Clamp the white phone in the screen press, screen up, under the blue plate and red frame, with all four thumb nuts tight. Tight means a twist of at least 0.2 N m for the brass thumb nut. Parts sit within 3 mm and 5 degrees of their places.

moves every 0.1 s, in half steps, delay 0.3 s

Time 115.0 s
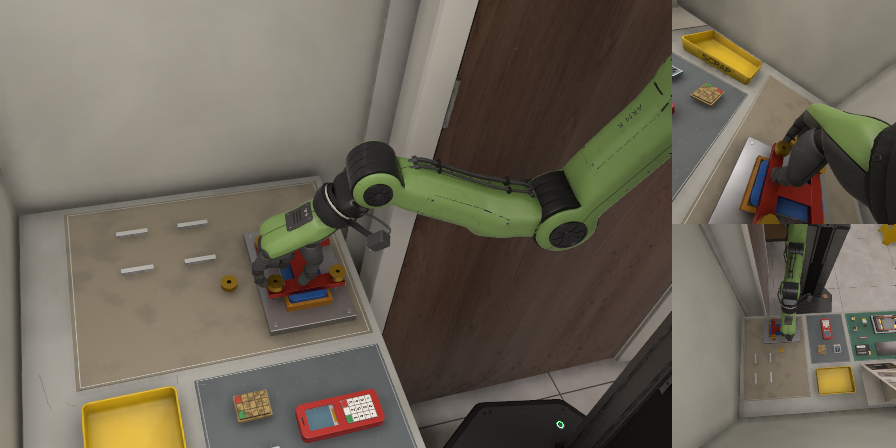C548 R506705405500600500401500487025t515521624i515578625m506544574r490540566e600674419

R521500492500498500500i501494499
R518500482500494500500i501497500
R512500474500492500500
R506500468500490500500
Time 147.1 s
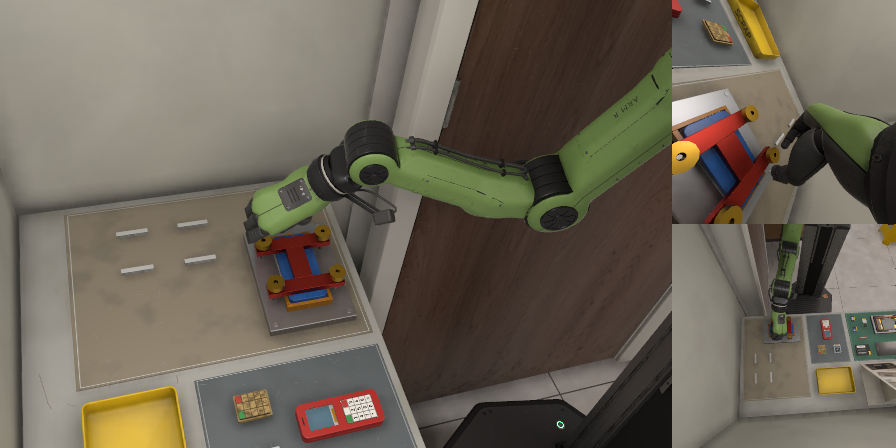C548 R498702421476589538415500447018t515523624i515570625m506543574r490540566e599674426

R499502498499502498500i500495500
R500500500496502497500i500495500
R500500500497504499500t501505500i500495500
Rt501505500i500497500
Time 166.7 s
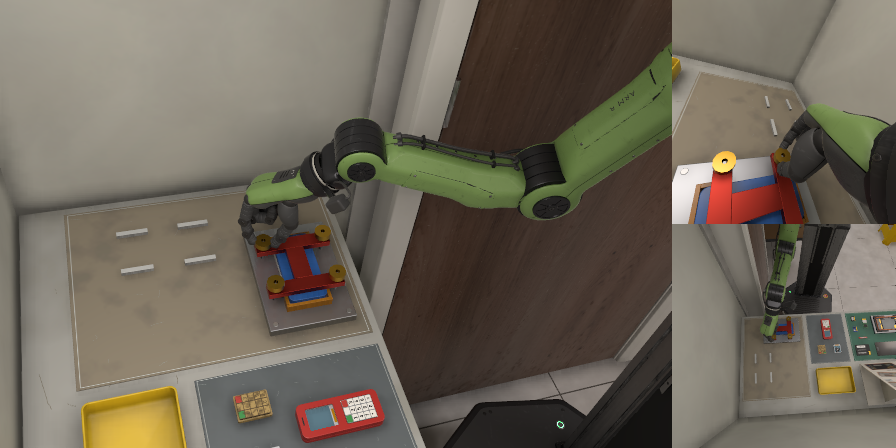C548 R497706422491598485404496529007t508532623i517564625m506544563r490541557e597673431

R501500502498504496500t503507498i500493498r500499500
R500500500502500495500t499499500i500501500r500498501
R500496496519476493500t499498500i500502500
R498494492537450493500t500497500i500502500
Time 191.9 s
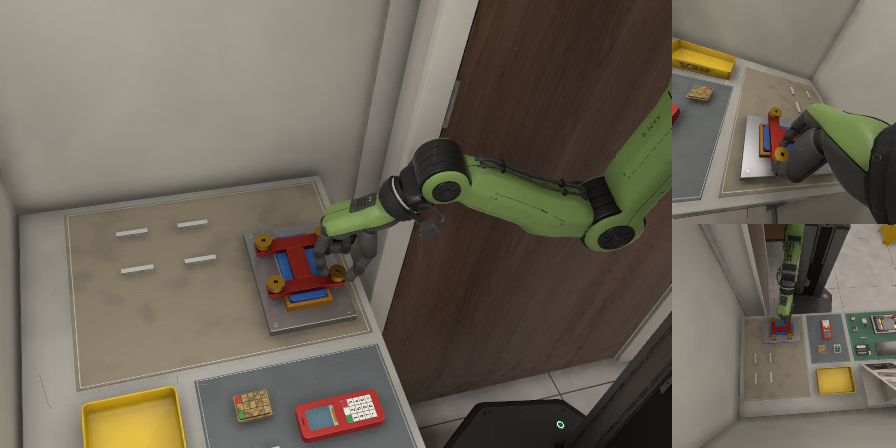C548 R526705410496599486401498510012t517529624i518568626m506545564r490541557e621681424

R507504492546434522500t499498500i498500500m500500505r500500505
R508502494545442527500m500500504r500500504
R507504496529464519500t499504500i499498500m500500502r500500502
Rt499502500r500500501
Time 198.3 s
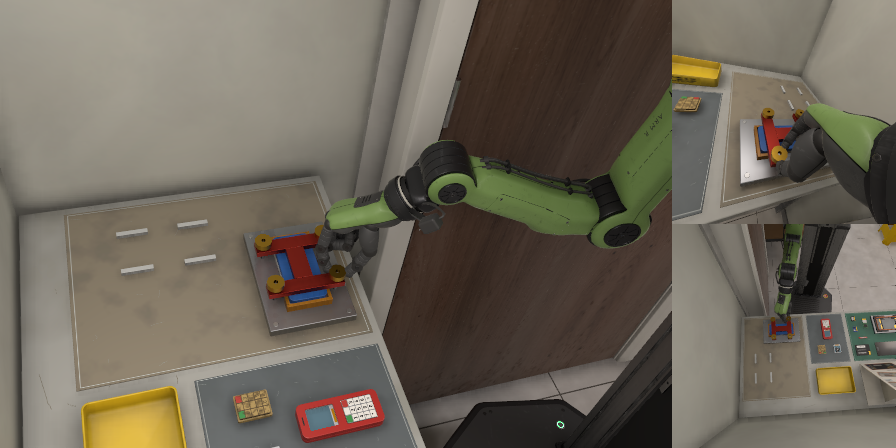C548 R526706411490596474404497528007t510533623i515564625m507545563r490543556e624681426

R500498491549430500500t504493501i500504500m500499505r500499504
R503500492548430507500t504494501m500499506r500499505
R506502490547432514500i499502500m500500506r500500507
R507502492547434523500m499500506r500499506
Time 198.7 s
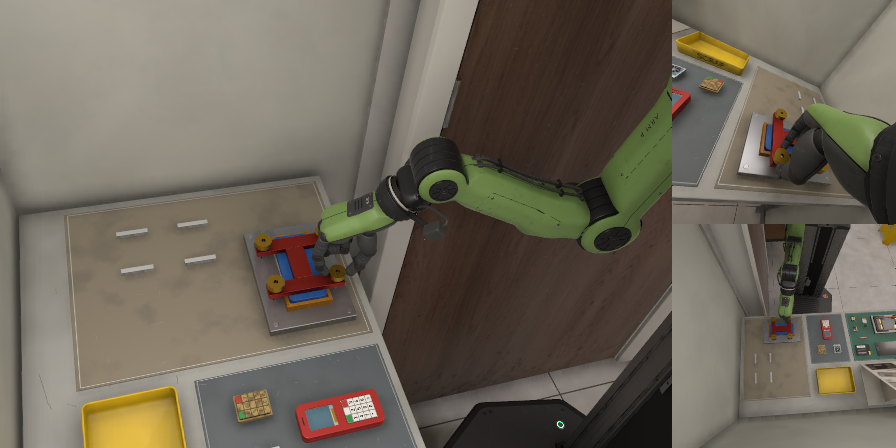C548 R525705409498600500400498491013t511528623i516568625m507545563r490542556e619680422

R507502492545440527500t501500500i500499500m499500505
R506504495529464519500m500499503
R504506498t501503501i500496500m500500502r500500501
Rt500504501i500495500
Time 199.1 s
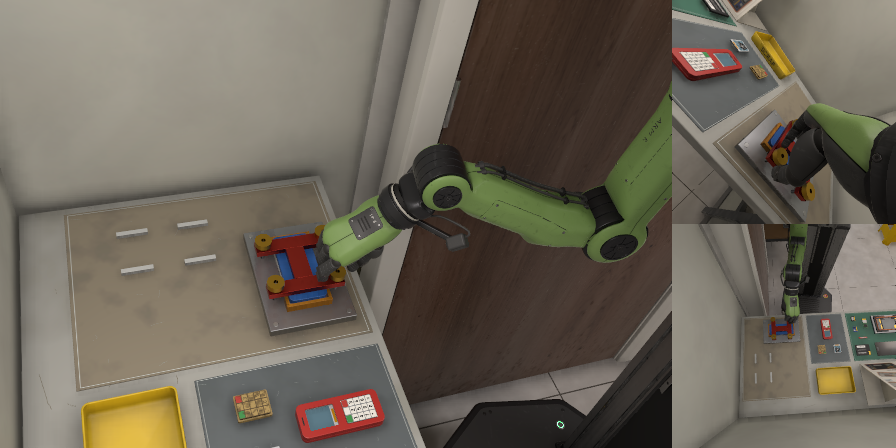C548 R525705409482595526414498449019t514523624i515571625m507544570r490541564e622681419

R497502499499502498500t500504500i500495500
R498500501497504499500t500506500i500495500
R498500501496506502500t500505500i500499500
R501500502496504502500t500504499i500495499
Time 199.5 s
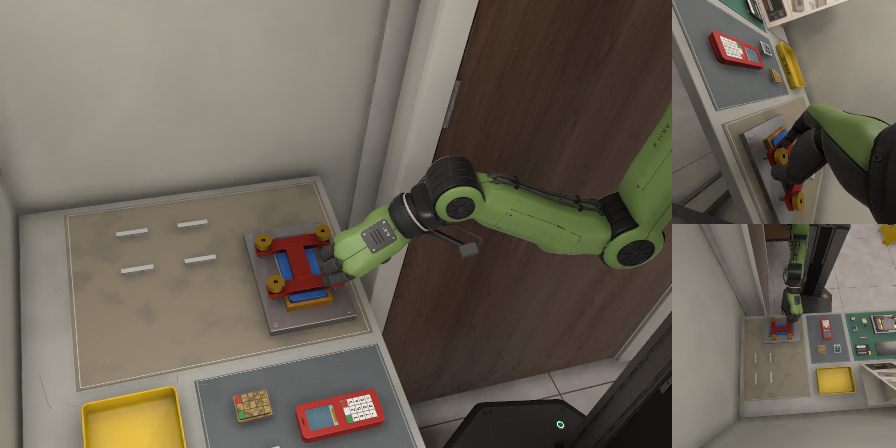C548 R526706409470589534423498436015t515525625i515568626m506543574r490540566e627681417

R498500501495506498500t501514496i502484495m500500498r500500498
R496500502486518489500t502523491i504474490m500500497r500500497
R495498503474532484500t502526490i505471488m500500497r500500497
R496498504470540484500t502527489m500500497r500500497
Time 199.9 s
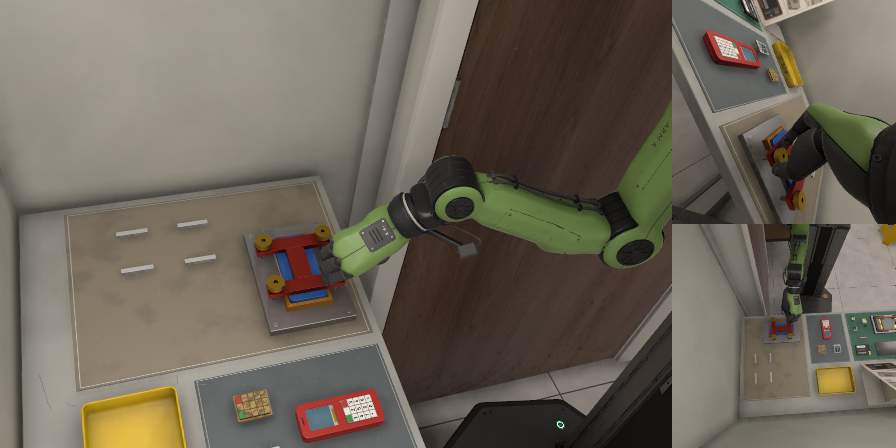C548 R526706409470590532422496438011t515529625i515566626m506544574r490540566e627681418

R496498506468542485500t503527490m500500497r500500497
R498500505469542486500m500500497r500500497
R498500505469544491500t505527490m500500497r500500497
R501500506468544494500t508527490m500500497r500501497
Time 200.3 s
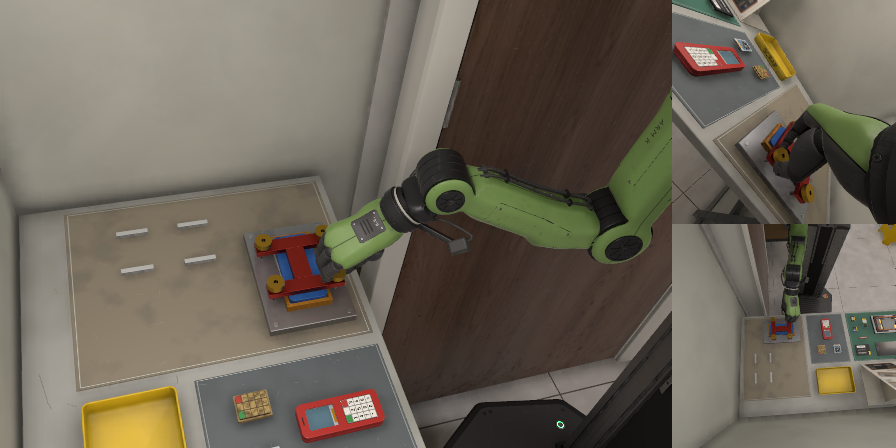C548 R525706409486597520409496459008t514530624i518563625m506544570r490540562e621681420

R502500508469544495500
R502500508468544498500t511526490m500500497r500501498
R504500507470542502500
R503500505480526501500t514526490m500501498r500501499
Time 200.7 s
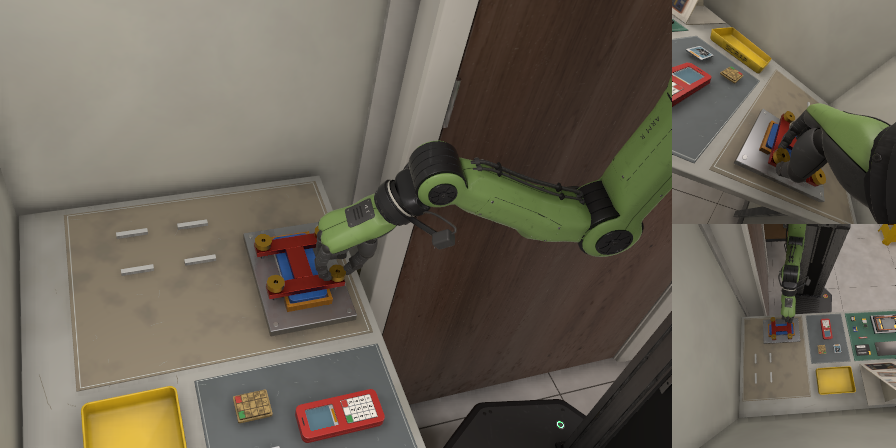C548 R525706409495600502401496486007t510531624i519563625m506544566r490541558e620680422

hold
R502500504498502501500t517525490m500501499r499501499
hold
Rt519525490
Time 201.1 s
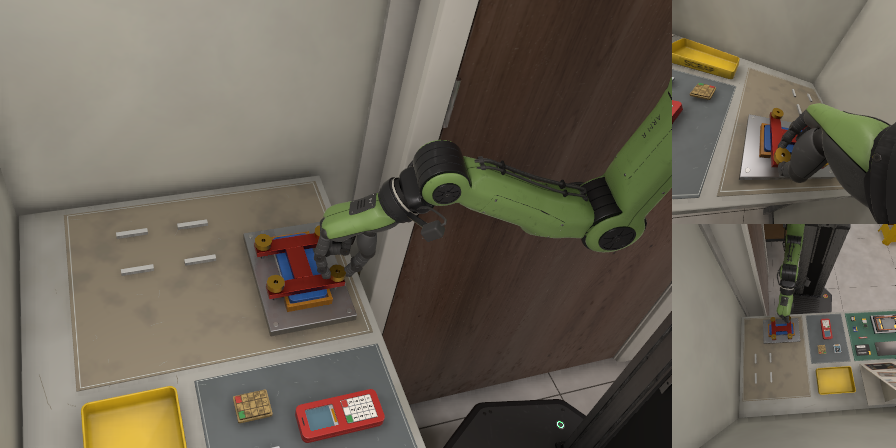C548 R525706409494598484401496514005t507533623i520563625m506544563r490542556e622681424

Rt513519494i500477491
R499498503498502496500t505507499i499493498
Rt499499500i500501500
R500498500500500496500t499498500i500502500
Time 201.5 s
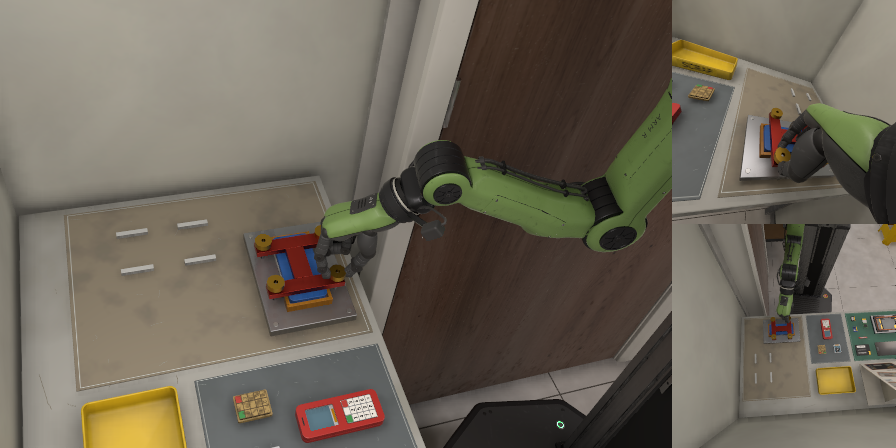C548 R525706410493598483401496515006t509533623i520563626m506545563r489543555e623681425

R501498502502498499500t501497500i501503500
R499498503502498499500t501496500i501503500
R501500502t504491501i498507500m500499505r501498505
R500500500t505493501i496506500m500498507r501499505
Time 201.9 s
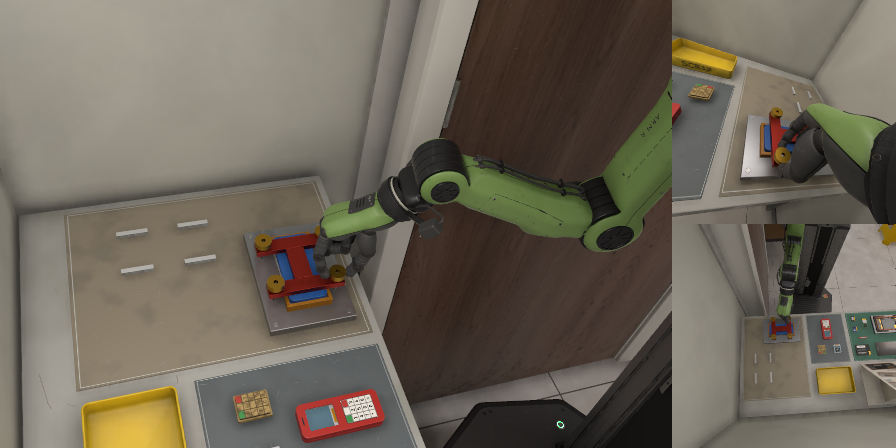C548 R525706409496598483401498515010t507530623i520566626m506545563r489543555e621681424

Rt505495501i496503500m500498508r500499505
R497496499t503498500m500500506r500499506
R495476498t502499500i498499499m500501504
R489458496501498502500t502500500
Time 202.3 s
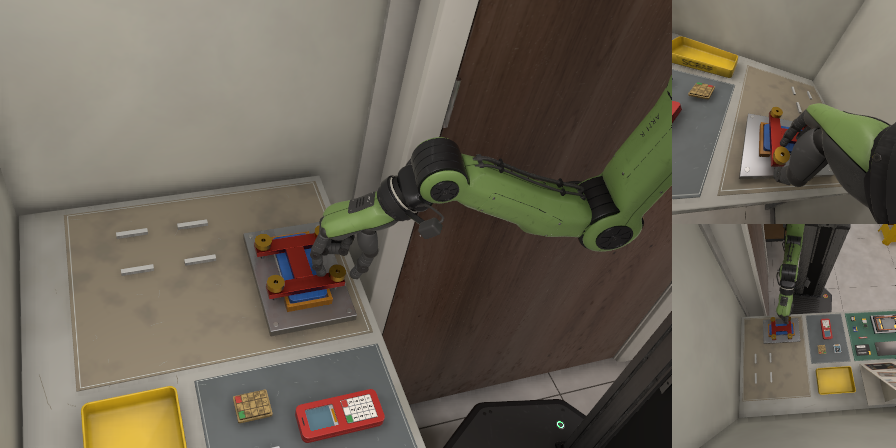C548 R526706410496599484401498514020t512522624i517573626m506543568r490541560e621681424

R486464494508488503500i499500500r500500502
R487484493515478504500m500500501r500500501
R485496492518472505500
R479498490521470505500
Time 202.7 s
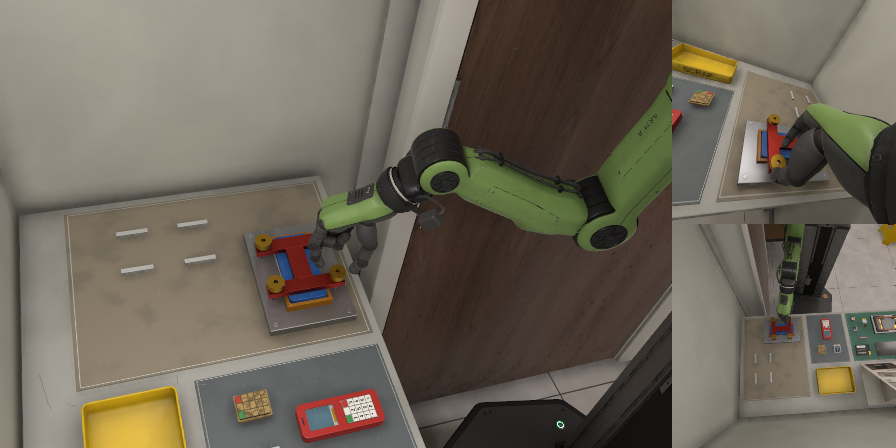C548 R524700409495599485401497513021t515521624i515572625m506544573r490540565e619680424

R477500489521470505500
R476500487519472506500
R476500487520472508500
R477500489521470507500
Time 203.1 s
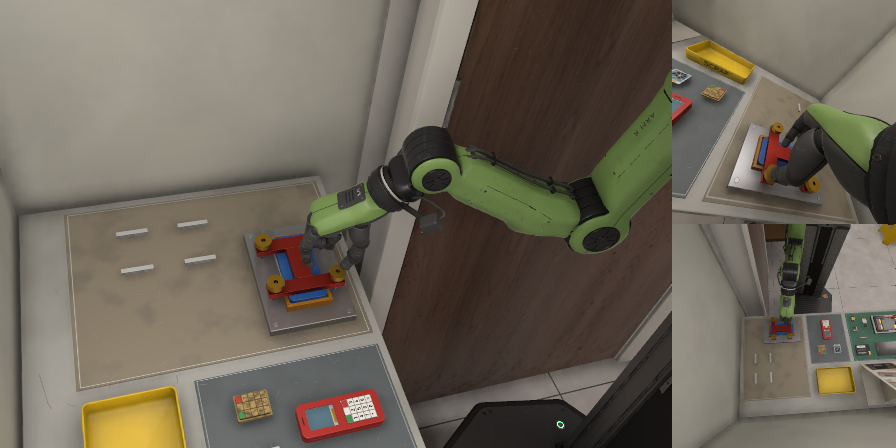C548 R520699408494600497401494492021t515522624i515573626m506544574r490540566e615679422

R477500489521470507500
R476500487521472505500
R476500487521472505500
R474500488521472507500
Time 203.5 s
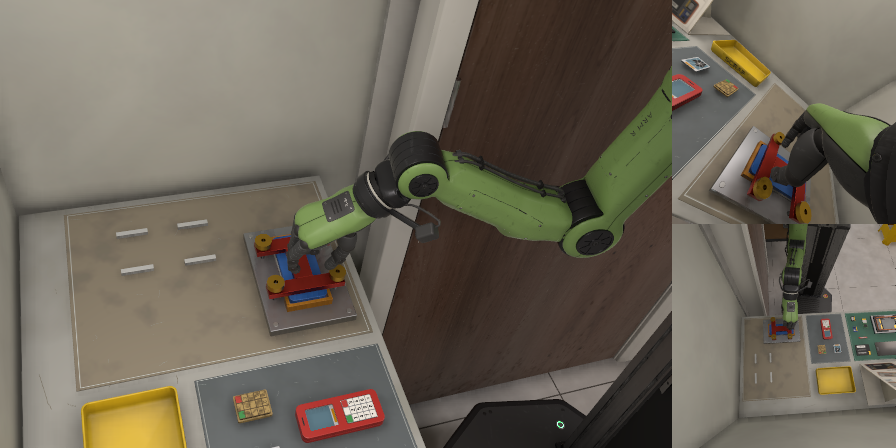C548 R515699406488599511405492470021t515522624i515573626m506544574r490540566e611678419

R477500489521472507500
R477500489521472507500
R481502489521474505500
R482504491519476506500i500498500
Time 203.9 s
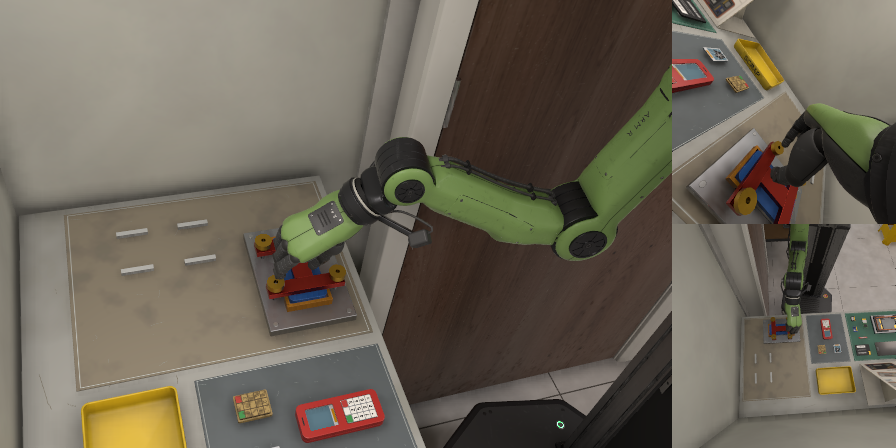C548 R509699404480595522414494450021t515522624i515573626m506544574r490540566e607677416

R485512492514482506500t501505499i501494499m500500499r500500499
R486520494509488504500t500501500i500499500m500500501r500500501
R491528496504496503500m500500501r500500501
R496530497
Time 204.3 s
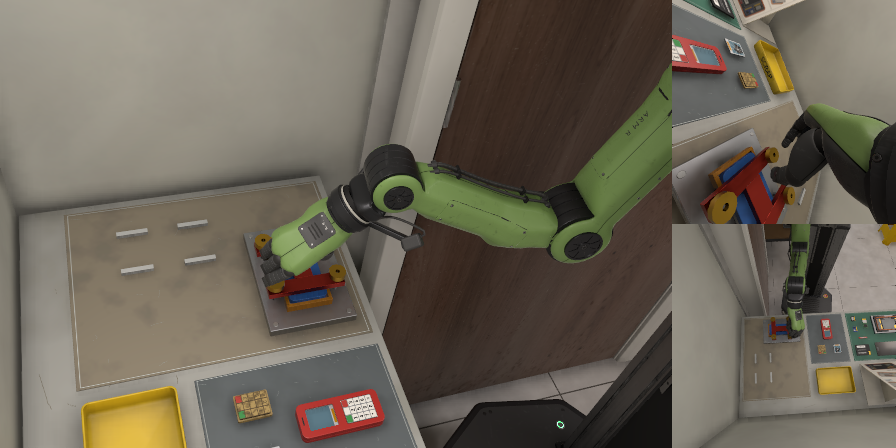C548 R505700403470590532425499434019t515523624i515570625m506544574r490540566e604675414

R500522500498502501500
Rt500503500i500495500
R500502500498502501500t500504500i500494500r500500499
R500500500497502499500t500504500i500494500
